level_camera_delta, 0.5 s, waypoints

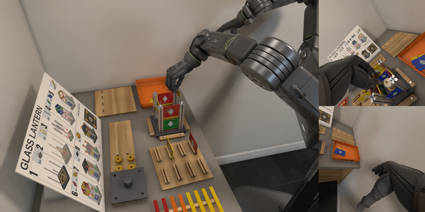R 283 445 961, 0 100 0, -85 0 53, 81, tips 13 -10 103, 18 89 104, 3 90 105, -11 90 102, -24 88 86. L 51 508 725, -4 100 -1, 98 4 19, 4, tips 13 -29 104, 18 -47 105, 4 -45 105, -10 -43 103, -23 -42 92. Base. Camera 695, -1 64 77, 100 1 0

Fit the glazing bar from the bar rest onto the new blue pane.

R499500500 L514513508500501500496t498486495i499507498m500504498r500503499l500499500 B500500500
